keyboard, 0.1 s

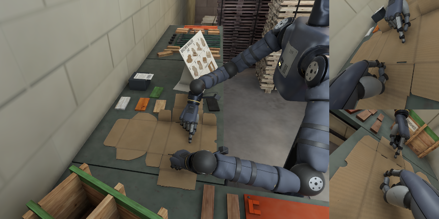R 103 703 798, -2 100 -5, -40 -6 -91, 0, tips 33 78 95, 30 113 120, 6 40 64, -10 38 59, -22 37 55. L 49 695 570, -7 99 12, 50 14 -86, 0, tips 32 -78 94, 30 -107 122, 5 -40 64, -10 -38 59, -22 -38 54. Base. Camera 1528, -2 58 82, 100 4 0

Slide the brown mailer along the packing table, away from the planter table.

L> a17 r2 s8 e1 index -1 -3 -2
